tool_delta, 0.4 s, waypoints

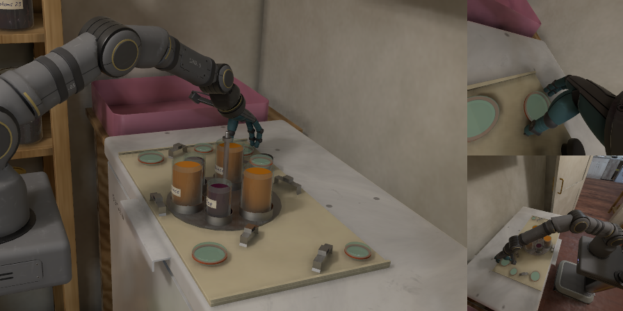R 46 536 1334, 0 100 0, 72 0 70, 73, tips 12 -4 105, 17 82 106, 3 82 105. Base. Camera 562, 2 39 92, 100 -5 0

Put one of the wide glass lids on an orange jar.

R500500504500500500495t500505500i500495500m500495500 B500500500
